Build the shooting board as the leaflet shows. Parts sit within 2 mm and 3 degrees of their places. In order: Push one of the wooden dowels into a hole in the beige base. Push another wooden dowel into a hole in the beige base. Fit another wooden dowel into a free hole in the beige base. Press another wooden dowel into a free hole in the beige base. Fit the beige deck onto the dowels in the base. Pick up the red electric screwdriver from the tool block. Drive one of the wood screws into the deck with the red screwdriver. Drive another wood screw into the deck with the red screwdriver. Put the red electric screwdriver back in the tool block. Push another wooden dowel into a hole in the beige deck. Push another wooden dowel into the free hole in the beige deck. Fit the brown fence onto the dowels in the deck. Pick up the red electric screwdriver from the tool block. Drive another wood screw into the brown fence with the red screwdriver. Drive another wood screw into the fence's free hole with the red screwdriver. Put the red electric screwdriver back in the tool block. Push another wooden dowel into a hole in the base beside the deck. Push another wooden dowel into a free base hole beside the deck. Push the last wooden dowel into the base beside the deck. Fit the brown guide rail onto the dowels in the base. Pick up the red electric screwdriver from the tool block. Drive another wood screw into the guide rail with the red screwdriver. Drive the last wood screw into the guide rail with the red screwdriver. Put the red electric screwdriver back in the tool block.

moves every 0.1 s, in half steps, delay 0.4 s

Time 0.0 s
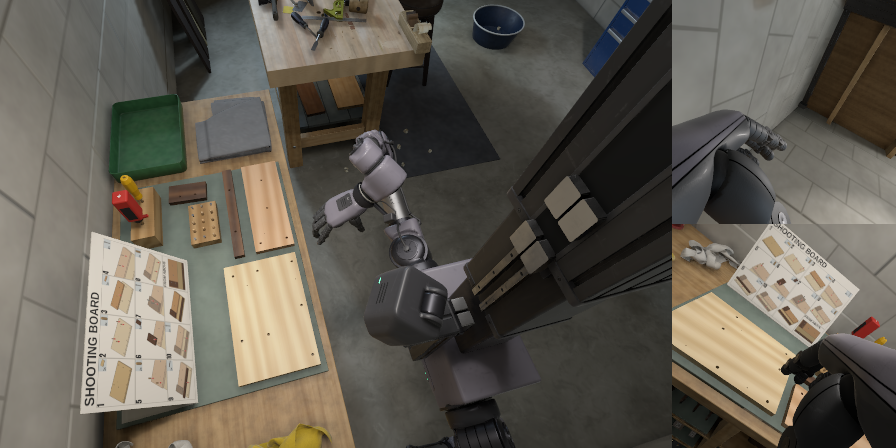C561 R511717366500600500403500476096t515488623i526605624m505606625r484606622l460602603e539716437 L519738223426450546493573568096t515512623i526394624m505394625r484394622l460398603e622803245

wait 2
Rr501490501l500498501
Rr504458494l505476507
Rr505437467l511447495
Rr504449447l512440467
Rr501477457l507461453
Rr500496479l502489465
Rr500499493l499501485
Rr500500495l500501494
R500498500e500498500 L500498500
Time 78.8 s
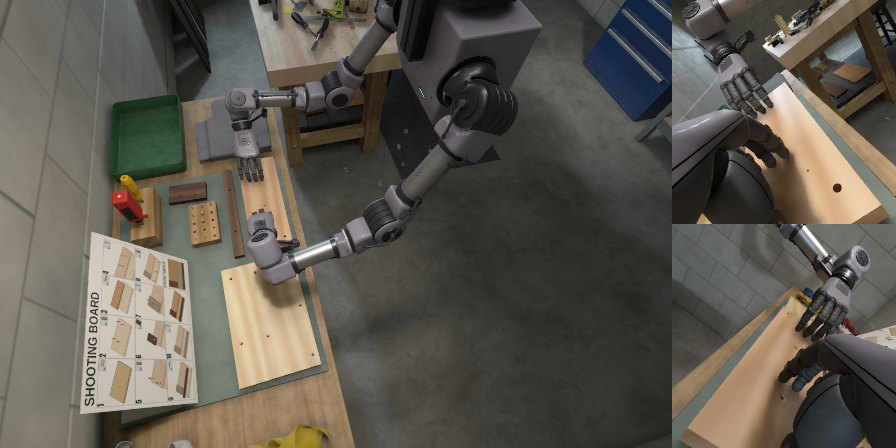C561 R442755446505598482525482405085t515494624i525594626m505595625r485595622l462593607e509706490 L459755384496598518525519405085t514506624i525406626m505406625r485406622l463409608e539705368

Rt501535499 B519564505
Lt502464499 B520565505
Rt501536499 B520564505
Lt503463499 B520564504
Rt502537499 B518560504
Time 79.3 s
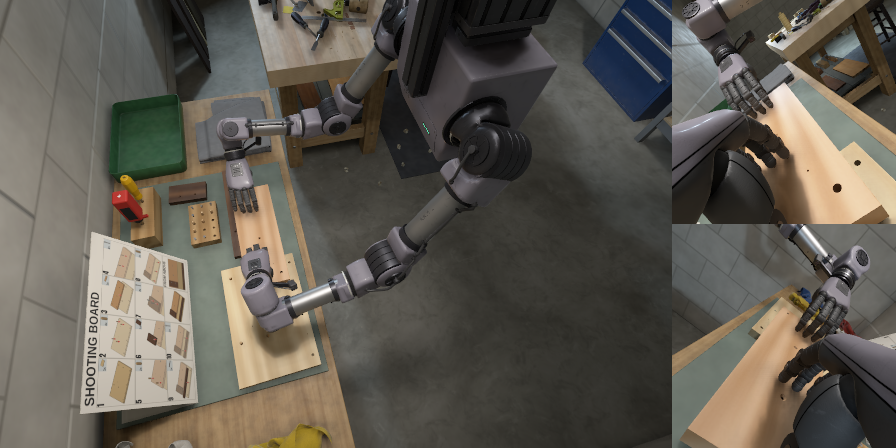C561 R440755414505598482526482405085t515494624i525594626m505595625r485595622l462593607e507706460 L458755352495598518527519405085t514506624i525406626m505406625r485406622l463409608e539705339

Rt502537499 B517556504
B516551504
B513543503
B511535502
Rt503536499 B508526502
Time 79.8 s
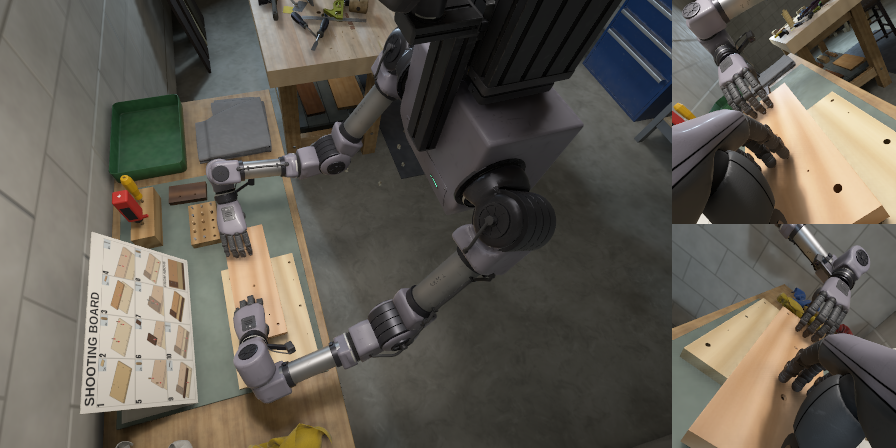C561 R440755376505598482528482406085t514494624i525594626m505595625r485595622l462593607e506706423 L458755315495598518528519406085t514506624i525406626m505406625r485406622l463409608e539705302

Lt502463499 B505516502
hold
hold
hold
hold
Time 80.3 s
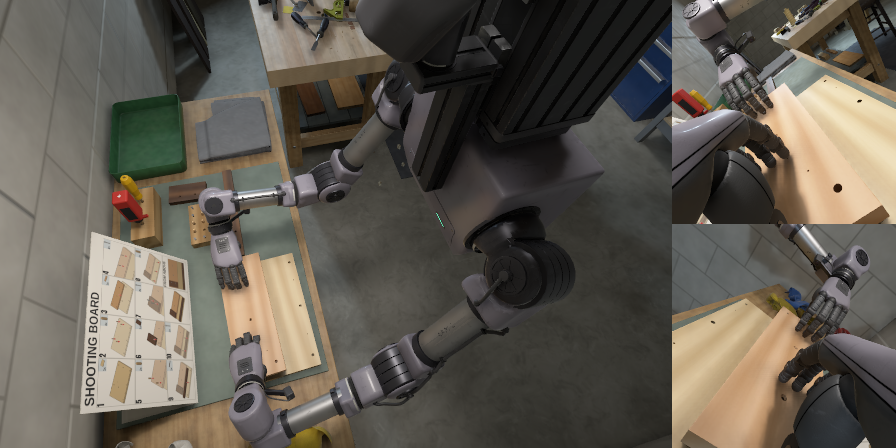C561 R439755354505598482529482406085t514494624i525594626m505595625r485595622l462593607e505706399 L458755292495598518529519406085t514506624i525406626m505406625r485406622l463409608e540705279

hold
Rt503535500
hold
Lt502464499
hold
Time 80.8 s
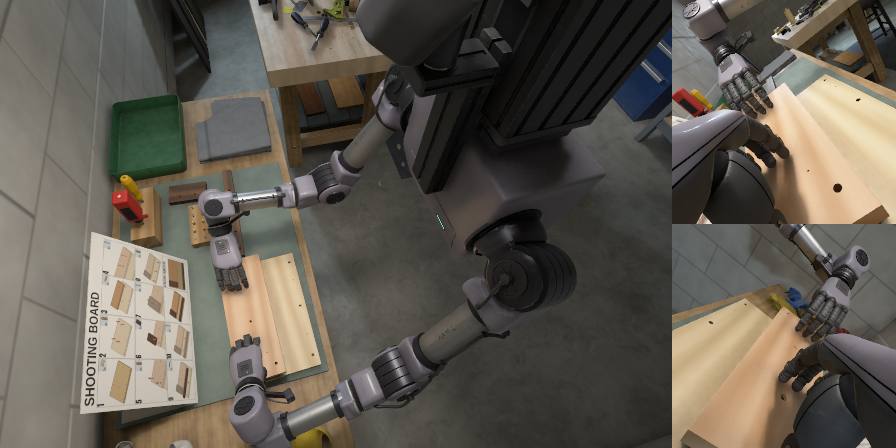C561 R439755353505598482529482406085t514494624i525594626m505595625r485595622l462593607e505706398 L459755292495598518529519406085t514506624i525406626m505406625r485406622l463408608e540705277

hold
R505512480496500499500 L490510517
R505526480496502499500 L486524517502504501500
R505522480 L486520517
R505510480 L489508518
R505504480 L490502517
R505502480 L493502519
R505502480 L493500519t502465499
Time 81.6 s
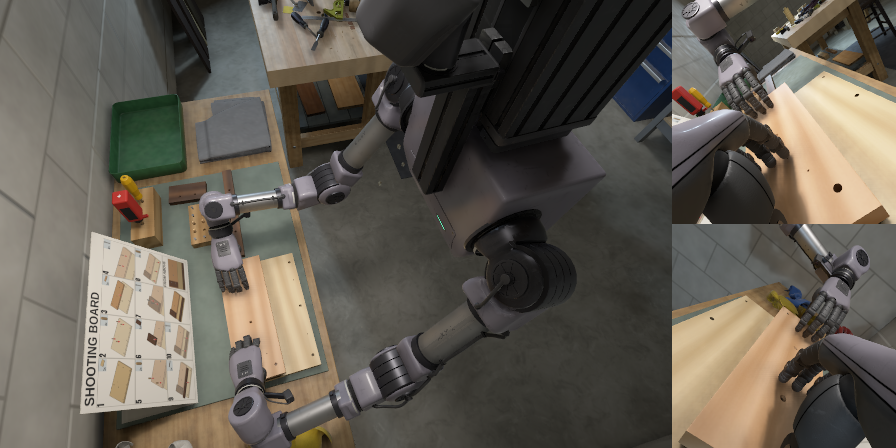C561 R439759353505598482528482406087t514493624i525594626m505595625r485595622l462593607e505706398 L458759292495598518528519406085t514506624i525406626m505406625r485406622l462408608e538704277

R505502480 L495500518
R505502480t502537500 L495500518
R506500479 L495502518
R507502481 L495500518
R509504481493500498500 L497502520t502466500
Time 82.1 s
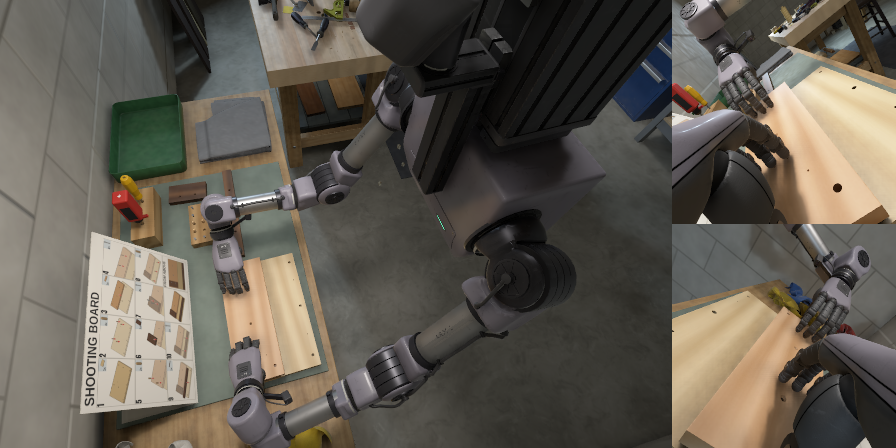C561 R439761353505598482528482406087t515493624i525594626m505595625r485595622l462593607e504706397 L457761292495598518528518406085t514506624i525406626m505406625r485406622l462408608e537703277

hold
Rt501517502i500499500m500499500r500497500l500498501
Rt501514502i500497500m500498500r501494500l501496502
Rt501514502i500496500m500498500
Rt501516503 Lt503466500
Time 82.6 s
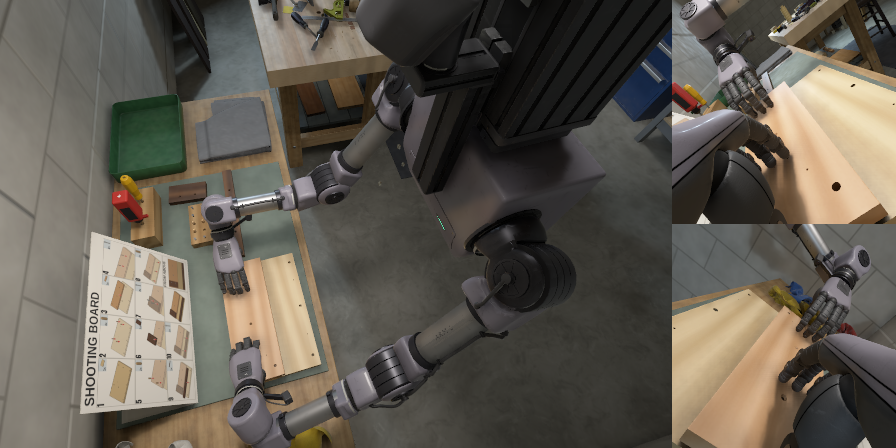C561 R439762353505598482527481406086t515493624i525594626m505595625r485595622l462593607e505706398 L457762292495598517528518406085t514505624i525406626m505406625r485406622l462408608e537703277

Rm500499500
Lt503467500
R505502494498500499500 L498500515t503470502i500497500m500497500r500496500l499496498
R500500506t501516503i500503500m500502500r500503500l500502499 L498498507t503472502i500496500m500496500r500495500
R496498514t501511503i501506500m500505500r499507500l499505498 L499496498t503473502l499496498
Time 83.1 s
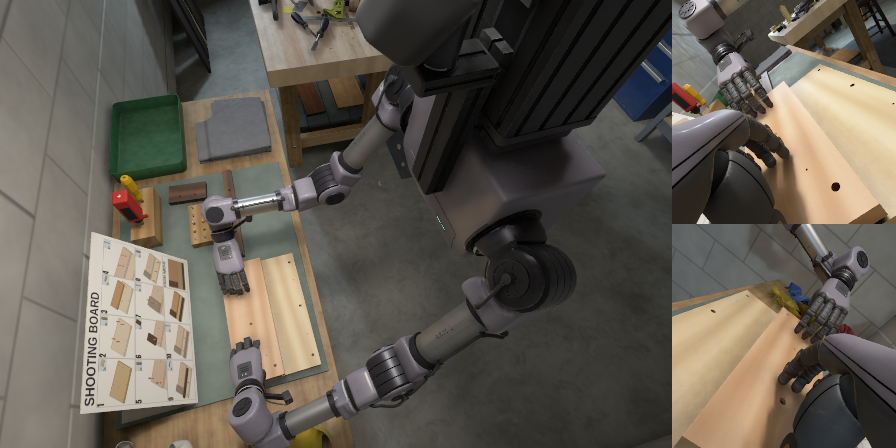C561 R440762352505598481527481406089t514488622i524590626m505593625r485589622l463590609e505706397 L457762292495598517528518406085t514505624i525406626m505406625r485406622l462408608e537703277

R494498516500500500500t501506502i501508500m500506500r499509500l498507497 L499496498t503476502
R495496518502500501500 L501496496498500501500t502482501
R491494534509498504500t500506501 L502494493491500496500t502487501
R485492548516498504500 L503490495486500496500t501493500
R485492548518500505500t500501500 L501490498484500494500t501499500
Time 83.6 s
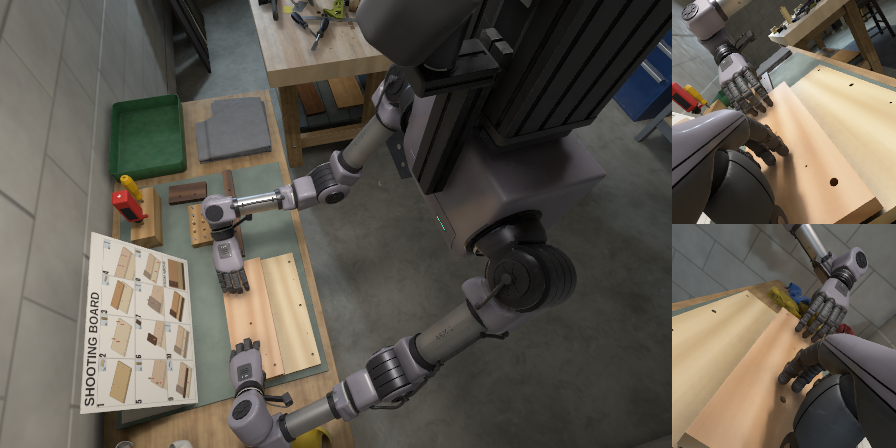C561 R439762354505598481527480406088t515491623i525593626m505594625r485592622l463589609e504706398 L457762291495598518528519406081t515498625i525402626m505402625r485402622l462407608e537703277

R491496534516500504500 L501496498484500496500t500504500
R497506520 L501504498t500509499
R502514506502500501500 L504512499498500499500t499515498
R507522502 L506520500t499514498
R511532503 L511530501
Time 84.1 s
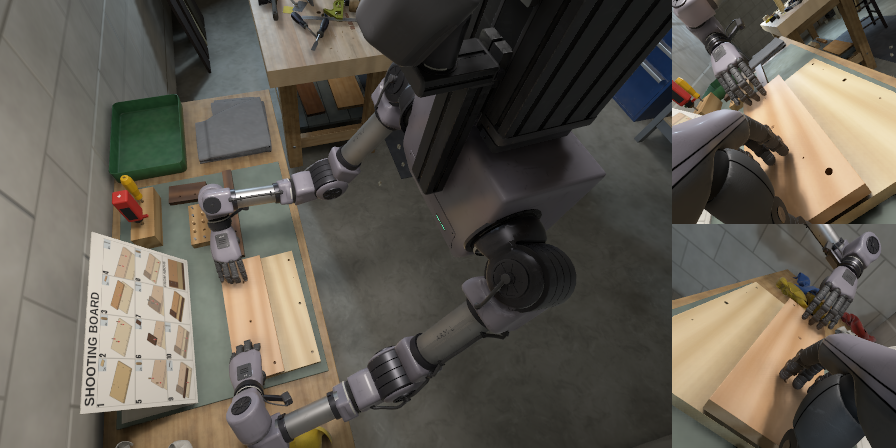C561 R436760363502600491528491404087t515496625i525599626m505598625r485598622l462594607e503706401 L458761289497600509528510404070t516486627i525402626m505402625r485401622l462407608e538703277

R516538506 L515536502t499505499
R519542507 L520540503
R521544506i500499500m500499503 L521540502m500499502
R522542504 L522540504m500500503
R522540504i500498500 Lm500500503
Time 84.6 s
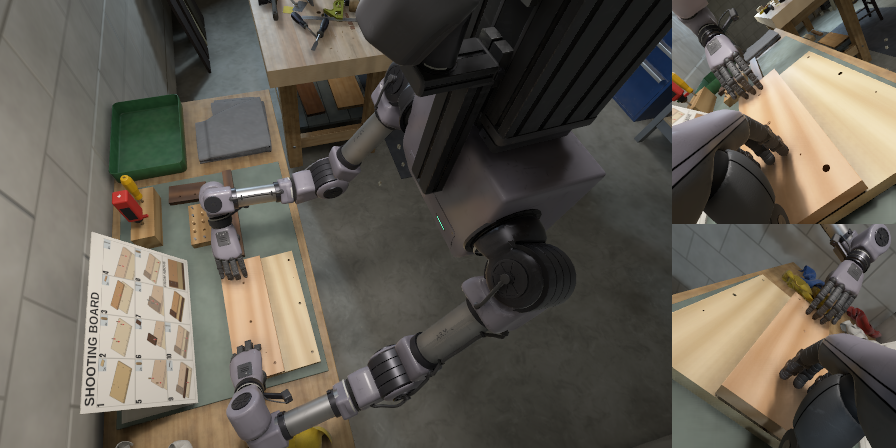C561 R436762366501600493528493404089t515495624i525599626m505599624r485598622l462594607e504706402 L458762288497600506528507404086t515503625i525402626m505402624r485401622l462407607e539704277

R522540504i500497500m500498504
Lm500500504
Ri500497501m500498505
hold
R518530503 L516528504
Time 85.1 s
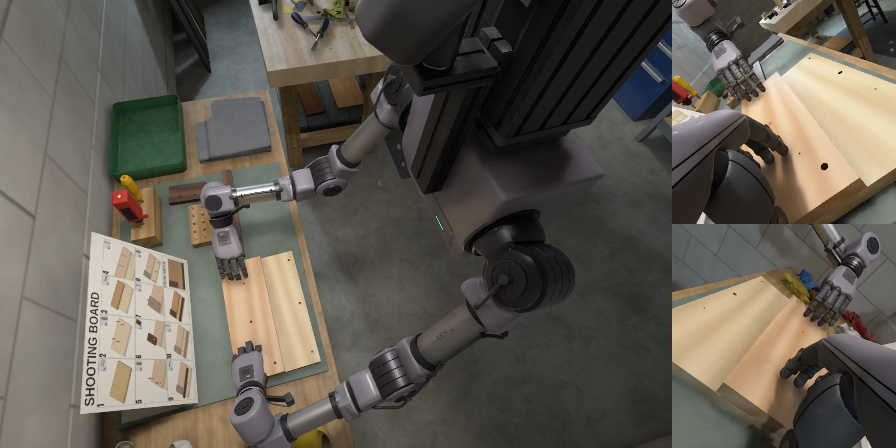C561 R436764366501599489528489405089t515495624i525600625m505600623r485598622l462594607e504707404 L458764288495599510528511405089t515505624i525401625m505401623r485401622l462407607e540704277

R511514501 L509514502m500499504
R506502500 L502502501
R501494498m500499503 L499492502
R499480498i500501500m500499502 L498480501
R501460498 L498464501
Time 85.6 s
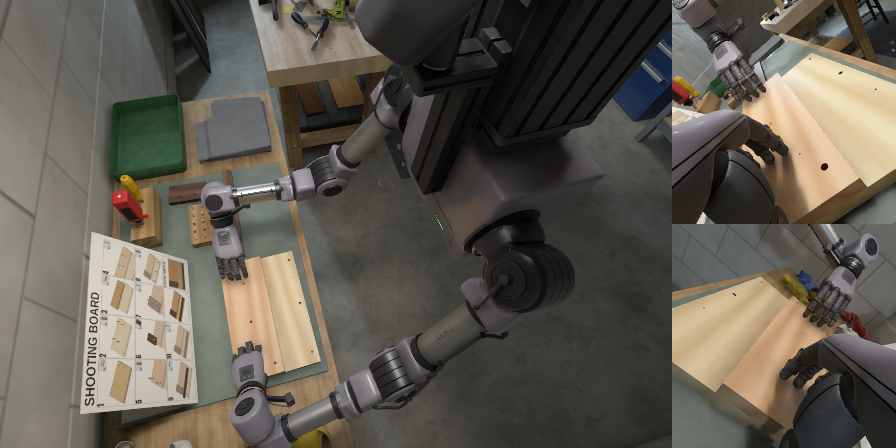C561 R436764366501599488528489405088t515495624i525598625m505599624r485598622l462594607e504707404 L458764288495599510528511405089t515505624i525402625m505401624r485401622l462407607e540704277

R502452501504506501500m500500498 L502454493496498499500m500501498
R509462508504514499500m500501497 L511458482498492499500
R512472511504524499500 L522462469499484498500
R509480510502532499500 L529466458498476499500m500500499
R509484508502534499500 L534468453497472497500
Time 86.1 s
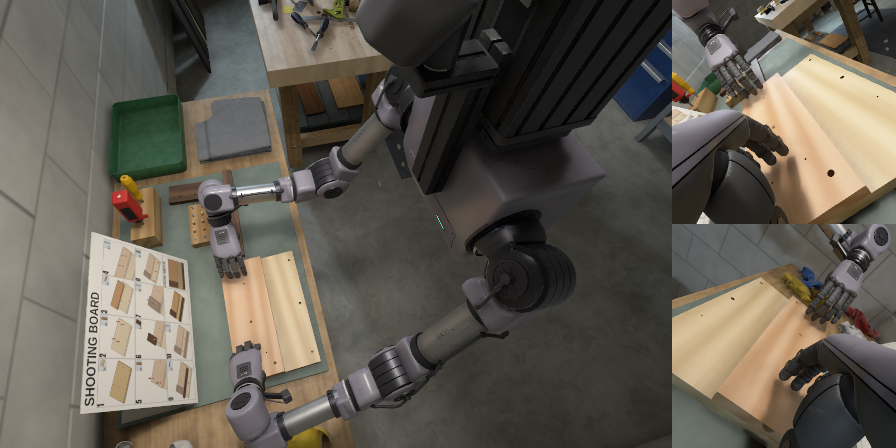C561 R436758366501600494528494404087t515495624i525598626m505598629r485598622l462594607e504707402 L458759288498600506528506404089t515505624i525402626m505401628r485401622l462407607e538704277

R512484511504536499500 L535466448497468497500
R512484511504536501500 L534464446498468499500
R512484513502536501500 L536466446498470499500
R512484511502532499500 L534470451498472499500
R511486509502526499500 L528474459498476499500
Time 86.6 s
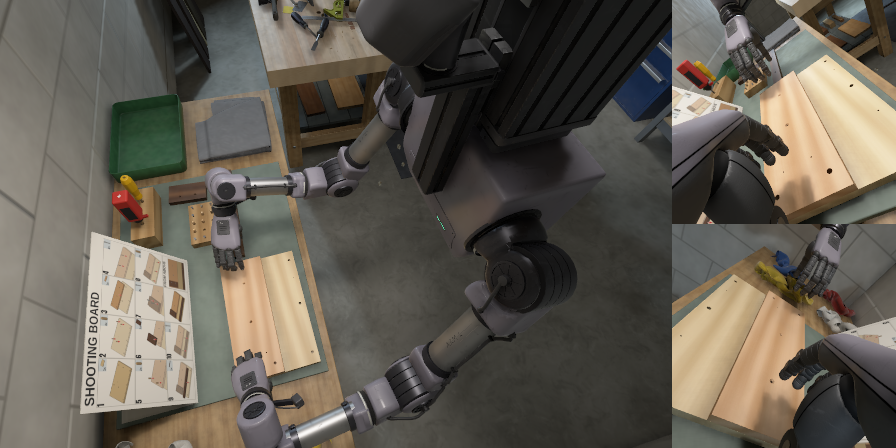C561 R438750369500600497505497400088t515495624i525598626m505599626r485598622l462595607e512711406 L464748279499600503544503410088t515505624i525402626m505402625r485401622l462406607e548706271

R507490508502520499500 L518482470499484498500
R504494505502514499500 L514488477499488498500
R503498503502508499500 L507492488
L503498495500498500500
hold
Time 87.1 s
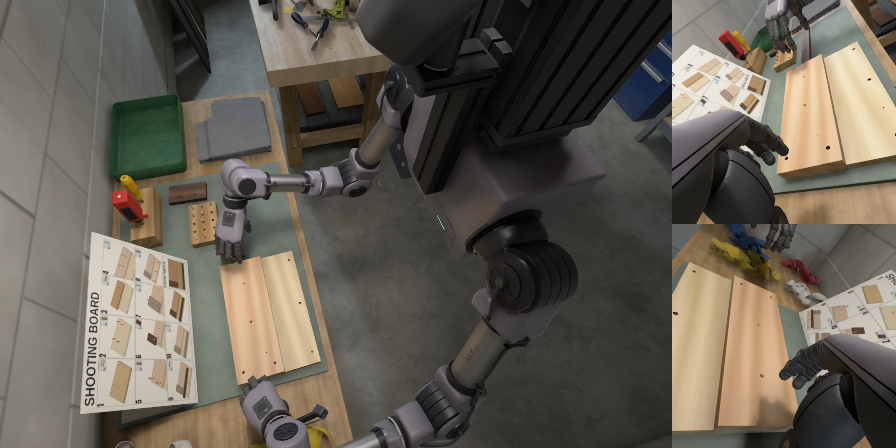C561 R441746372500600499475499403088t515495624i525598626m505599626r485598622l462595607e522715409 L473739266500600500566501425088t515505624i525402626m505402625r485401622l462406607e562706260

hold
hold
B499498503
B494493511
B488485524
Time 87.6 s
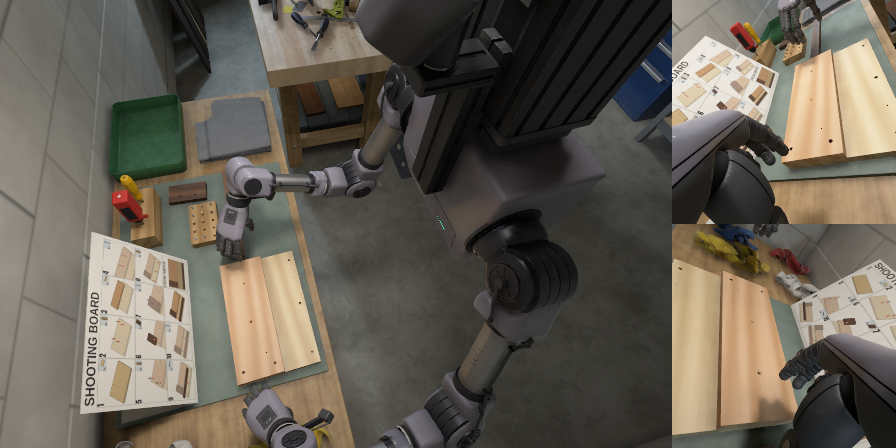C561 R442745373500600500468500405088t515495624i525598626m505599626r485598622l462595607e524715409 L475737263500600500571500429088t515505624i525402626m505402625r485401622l462406607e565704257

B482477537
B478469547
B474463557
B470458565
B468454571
B466451575
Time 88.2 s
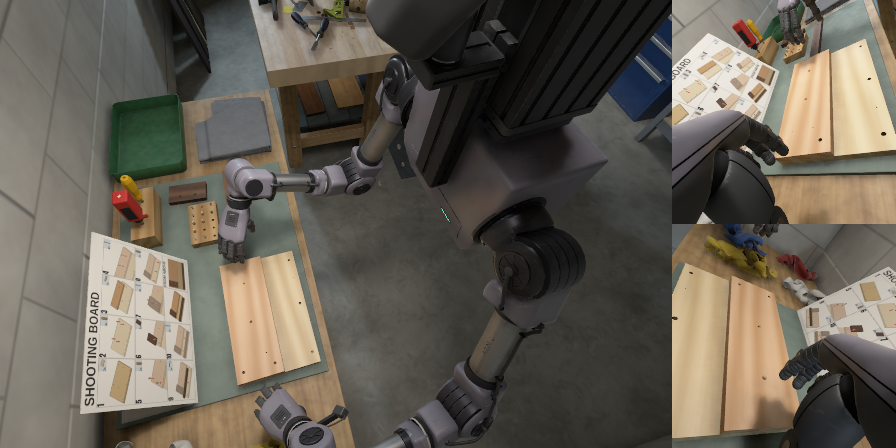C561 R444745371500600500474500403088t515495624i525598626m505599626r485598622l462595607e523715412 L484737263500600500575500434088t515505624i525402626m505402625r485401622l462406607e574705264

B466450576
B465449577
B467452574
B470456569
B473460562
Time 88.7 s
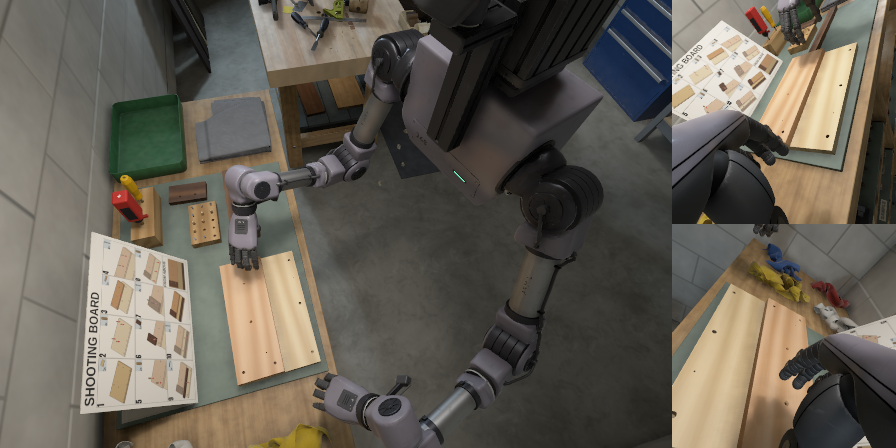C561 R452745366500600501498501400088t515495624i525598626m505599626r485598622l462595607e518715425 L517737272500600501589500454088t515505624i525402626m505402625r485401622l462406607e605705294

B475465554
B479472543
B484479533
B490487521
B496495509
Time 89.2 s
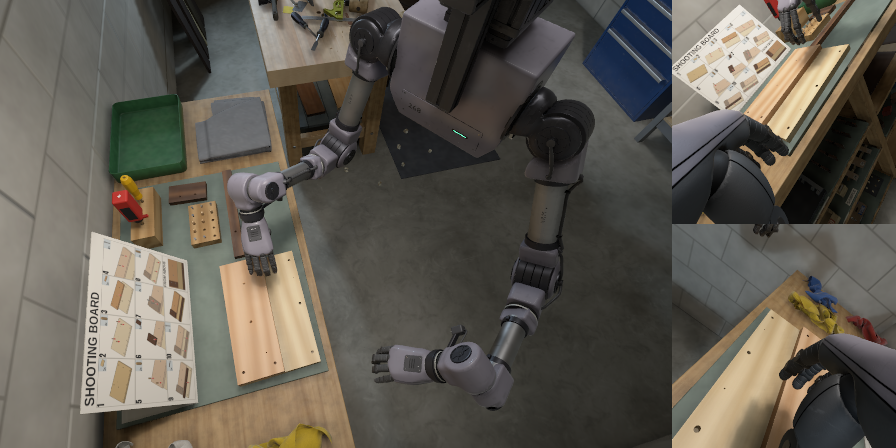C561 R461745362500600500526500403088t515495624i525598626m505599626r485598622l462595607e509715438 L550737289500600500598500480088t515505624i525402626m505402625r485401622l462406607e628704334

hold
hold
hold
hold
hold
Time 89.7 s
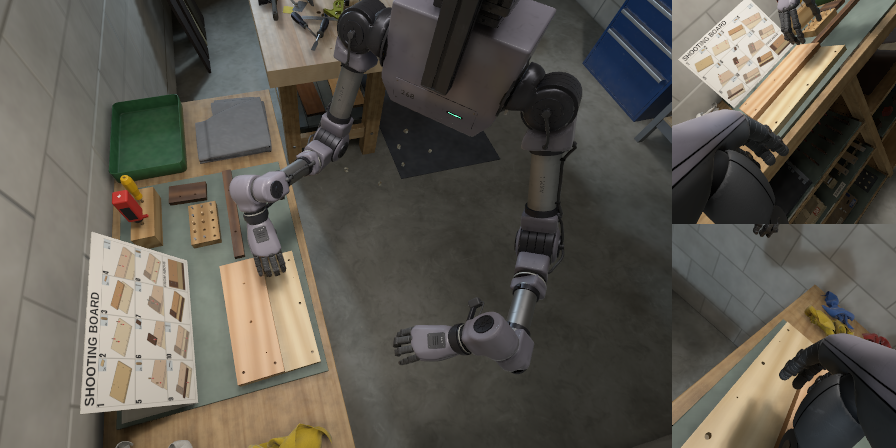C561 R465745362500600500536500407088t515495624i525598626m505599626r485598622l462595607e505715442 L561737299500600500600500491088t515505624i525402626m505402625r485401622l462406607e634705352

R482490505500508500500t500501500i500499500m500499500r500498500l501498501
R463478510500516500500t500505500i500496500m500496500r500495500l501495502
R445466516500524500500t500508500i499493500m500492500r501492500
R436458518500530500500t500504500m500495500r500496500l500499500
R425452522500534500500t500504500i500499500m500499500r500496500l500499500
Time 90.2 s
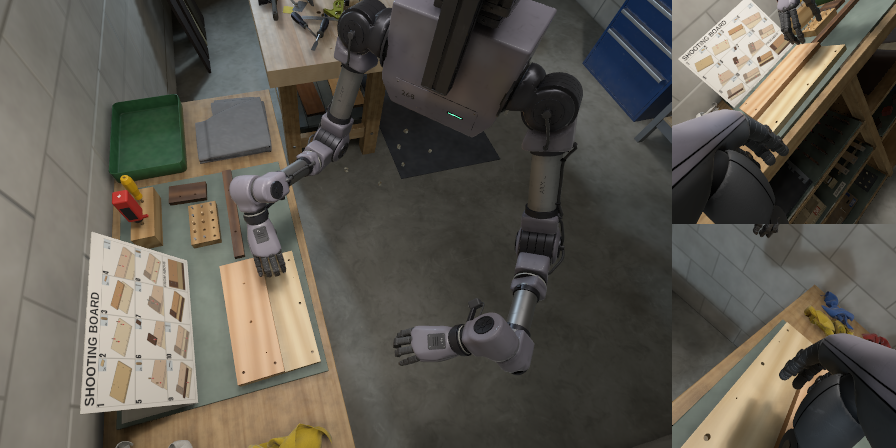C561 R465745362500600500535500406088t515495624i525598626m505599626r485598622l462595607e505715442 L561737299500600500600500490088t515505624i525402626m505402625r485401622l462406607e634705352

R418450523500536500500t499500500m500499500r500499500l500499500
R418452523500536500500t500504500i500497500m500496500r500496500l500499500
R418448523500538500500
R421452522500538500500m500496500
R422456523499538502500t500502500i500501500m500499500
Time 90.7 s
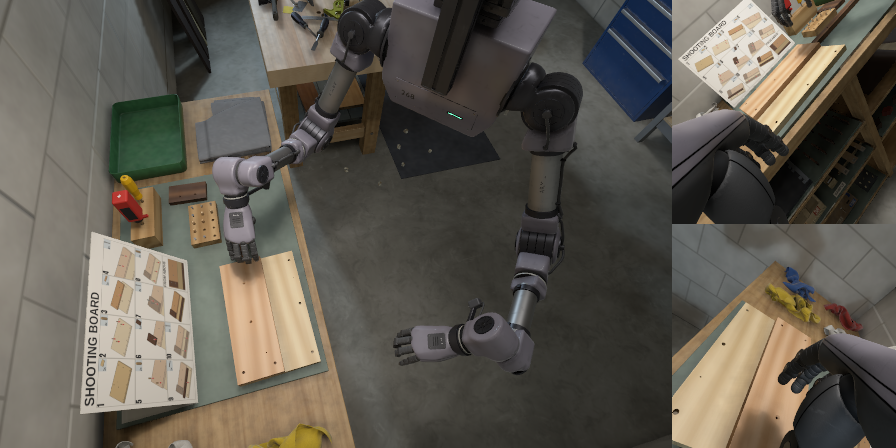C561 R448734367500600500510500400075t515503625i525592626m505593626r485591622l463587610e493712449 L561737299500600500600500491088t515505624i525402626m505402625r485401622l462406607e634705352

R421460522499538502500t500506500i500498500m500498500l499504499
R420462524502538501500t500499500i500501500m500500499
R421468522502536501500t500503500i500498500m500498500
R418470523499536502500t500497500m500501500
R418474523499538502500
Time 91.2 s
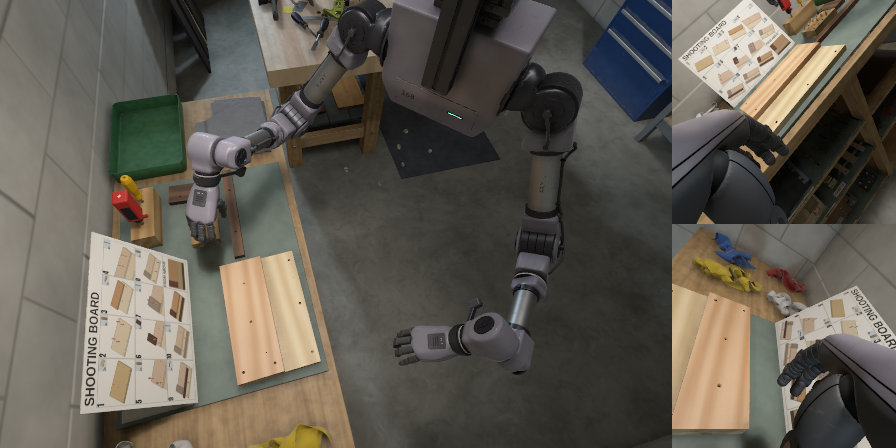C561 R426721373500600500474500403068t515506625i524589626m505588626r486588622l464584611e478705456 L561737299500600500600500491088t515505624i525402626m505402625r485401622l462406607e634705352

R418478523502538501500m500501500
R416482523500536500500
R415486524499536502500
R415490524501538503500
R415494524502538501500
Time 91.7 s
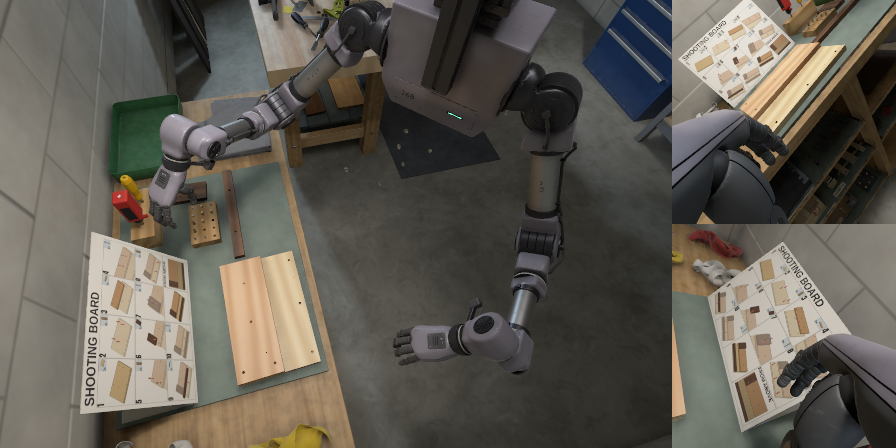C561 R404713380500600500442500418066t515506625i524587626m505588625r486588622l463588609e467697457 L561737299500600500600500491088t515505624i525402626m505402625r485401622l462406607e634705352

R415494524502536501500
R416496523501536503500
R419496521501538503500
R426496520501536503500
R438496517501530503500
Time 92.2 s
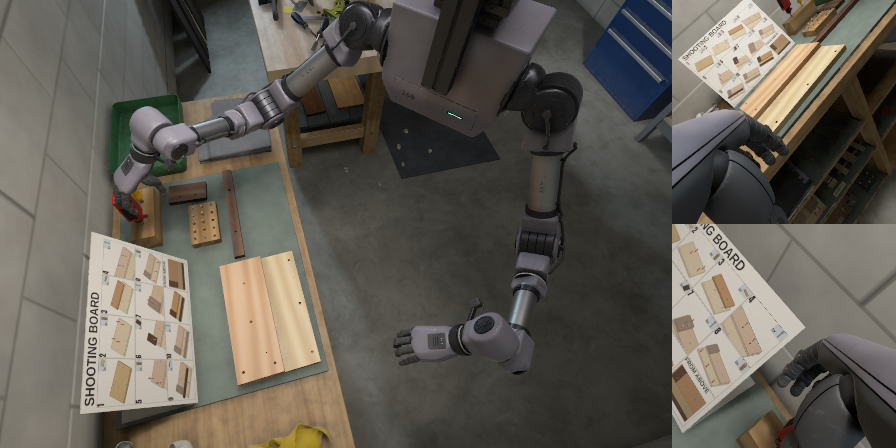C561 R381710386501600500418501443067t515506625i524587626m505588625r486588622l463588609e460690450 L561737299500600500600500491088t515505624i525402626m505402625r485401622l462406607e634705352

R456500511502524501500
R473508506502514501500
R484514502
R493512501
hold
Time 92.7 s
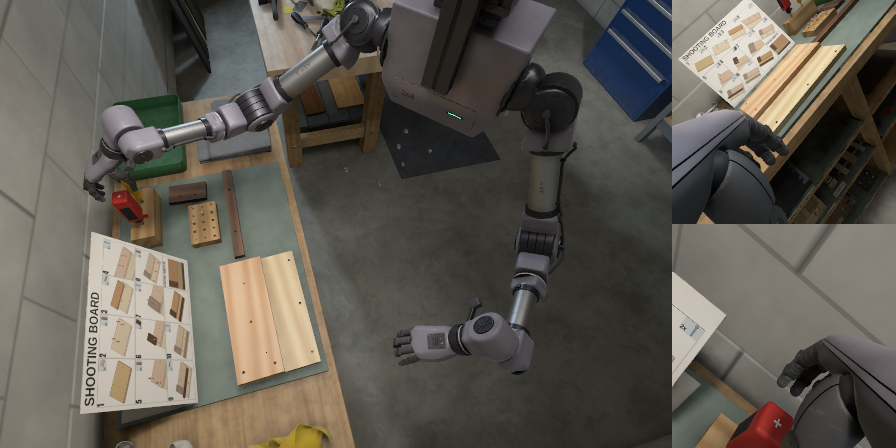C561 R362708392500600500404500471067t515506625i524587626m505588625r486588622l463588609e455680438 L561737299500600500600500491088t515505624i525402626m505402625r485401622l462406607e634705352

hold
hold
R502518501
R502536501
R502550501500498500500
R500558500
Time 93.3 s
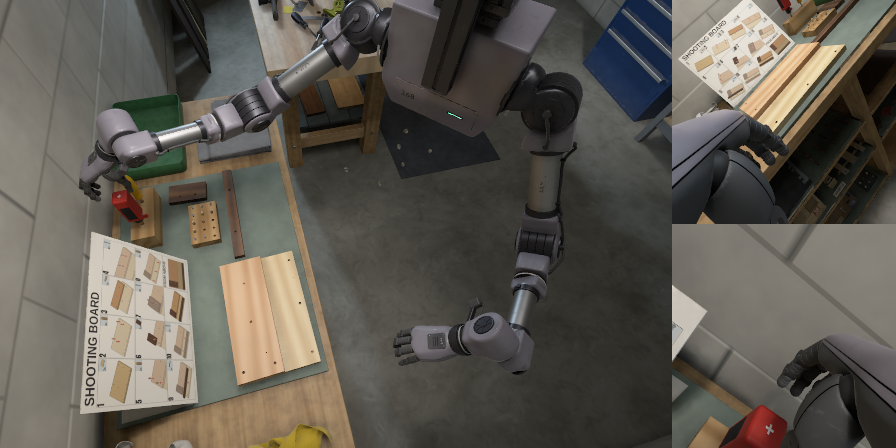C561 R358710393500600500403500475067t515506625i524587626m505588625r486588622l463588609e454677435 L561737299500600500600500491088t515505624i525402626m505402625r485401622l462406607e634705352

R500564500
R500564500
R500558500
R501544498
R500530500
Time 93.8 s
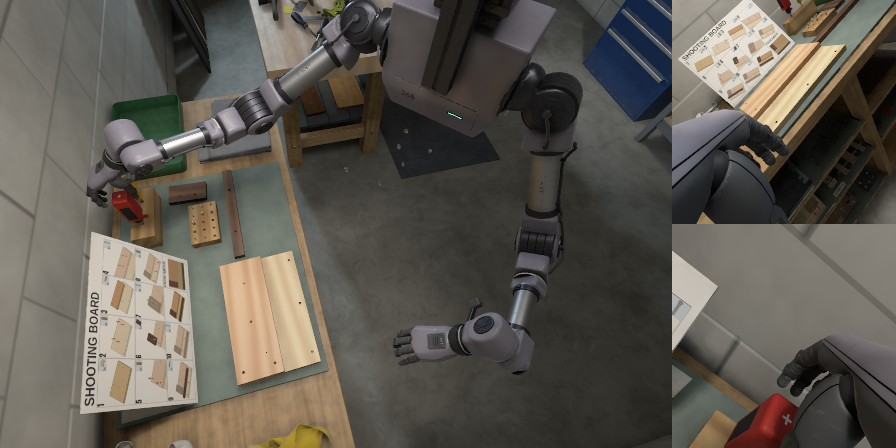C561 R359720393500600501403500474067t515506625i524587626m505588625r486588622l463588609e455680435 L561737299500600500600500491088t515505624i525402626m505402625r485401622l462406607e634705352

R500520500
R500510500
hold
hold
hold
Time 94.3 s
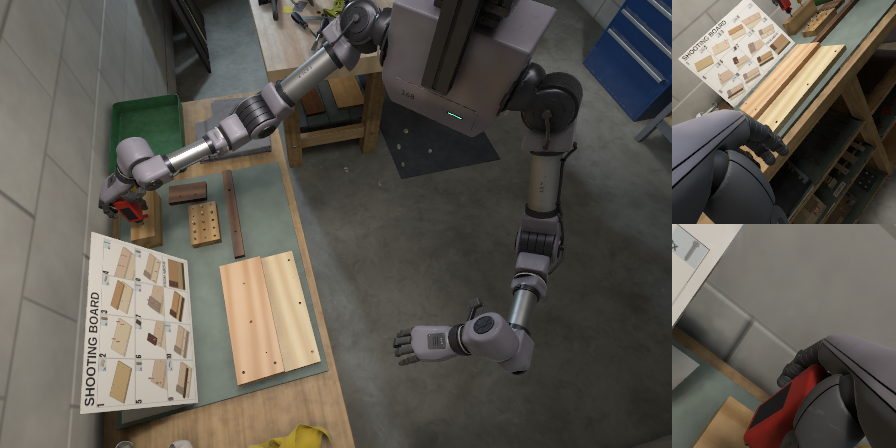C561 R359734393500600500403500474067t515506625i524587626m505588625r486588622l463588609e457680432 L561737299500600500600500491088t515505624i525402626m505402625r485401622l462406607e634705352

hold
hold
hold
Ri500501500
Rt500503500i500498500m500496500r500496500l501497500
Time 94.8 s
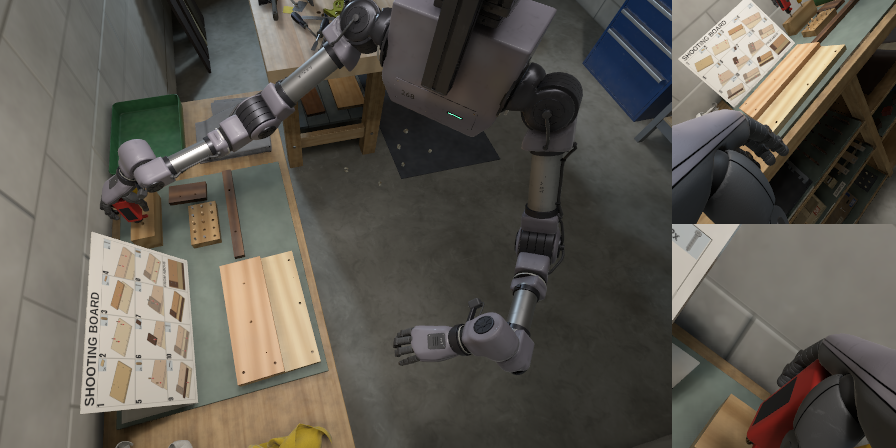C561 R359735393500600500403500474067t515506625i524587626m505588625r486588622l463588609e457680432 L561737299500600500600500490088t515505624i525402626m505402625r485401622l462406607e634705352

Rt500504500i500497500m500495500r500495500l501496500
Rm500495500r500495500
Rt500504500i500496500m500495500r500495500l501497500
Rt500504500i500496500m500495500r500495500l501496500
Rt500504500i500496500m500495500r500495500l501496500
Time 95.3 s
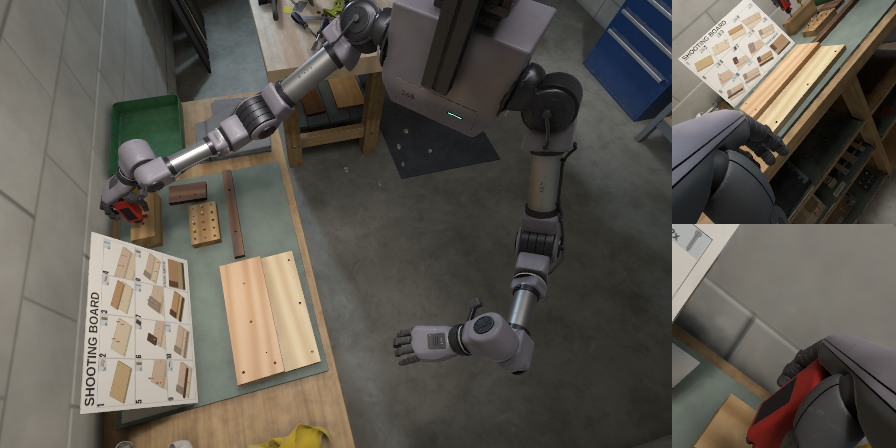C561 R359735393500600500403500474066t515506625i524587626m505587625r486587622l464587610e457680432 L561737299500600500600500491088t515505624i525402626m505402625r485401622l462406607e634705352

Rt500504500i500496500m500495500r500495500l501497500
Rt500504500i500495500m500495500r500495500l501496500
Rt500504500i500495500m500495500r500495500
Rt500504500i499494500m500495500r500495500l501497500
Rt500499500i499494500m500500499r500495500l501497500
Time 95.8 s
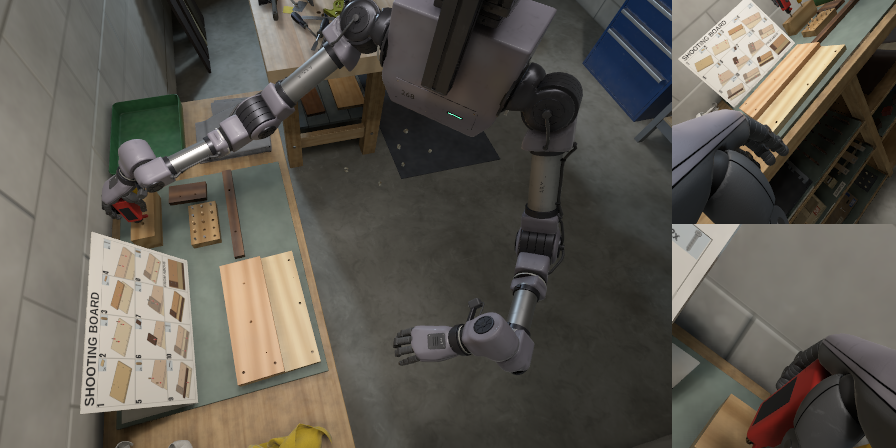C561 R359735393500600500403500474053t515512625i524581626m505579626r486579622l465580610e457680432 L561737299500600500600500491088t515505624i525402626m505402625r485401622l462406607e634705352

Ri499494500r500500499l501497500
R500500500498500499500t500509499i500495499m500496499r500499500l501494500
Rt501526494i499489497m500492498r500497499l501494500
Rt503538488i499482494m500489497r500496499
Rt503534488i498480494m500488497r500494499
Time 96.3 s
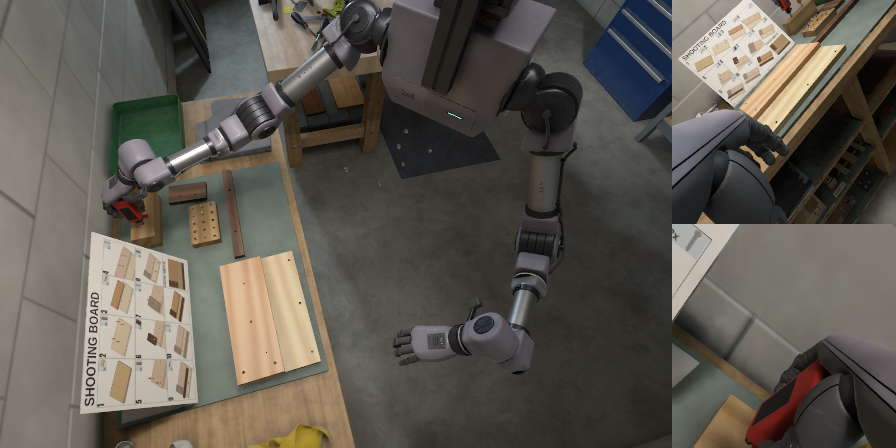C561 R359735393500600500403500474043t515517625i523574626m505574626r487572622l466575610e457680432 L561737299500600500600500490088t515505624i525402626m505402625r485401622l462406607e634705352

Rt504534488i498478494m500486496l500498500
hold
Rr500494499
hold
hold
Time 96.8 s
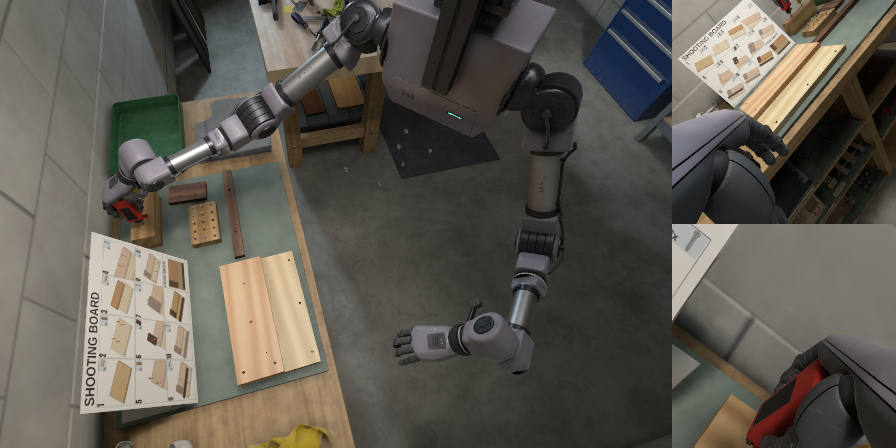C561 R359735393500600500403500474036t515522624i523573625m505573625r487572621l467568610e457680432 L561737299500600500600500491088t515505624i525402626m505402625r485401622l462406607e634705352

R500496500
R500476500
R500452500
R498424499
R504410502
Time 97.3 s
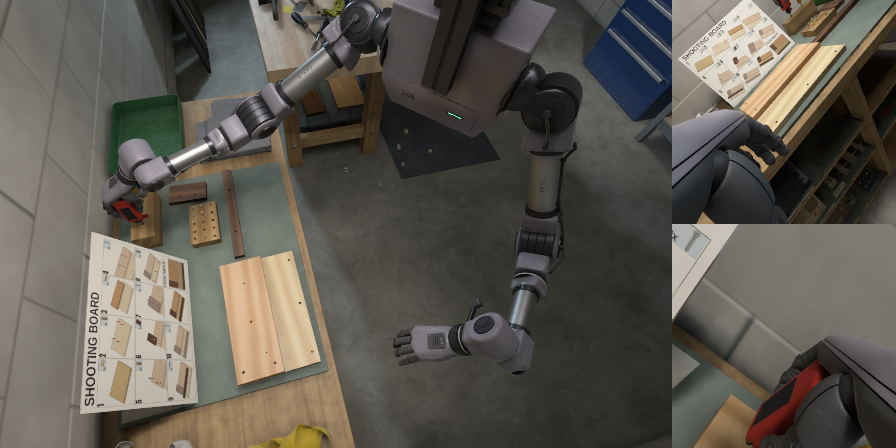C561 R359735393500600500403500474036t515522624i523573625m505573625r487572622l468567610e457680432 L561737299500600500600500491088t515505624i525402626m505402625r485401622l462406607e634705352

R525418513500504500500
R553444529501510498500
R578480542501514498500
R589506547501516498500
R598520551501516498500
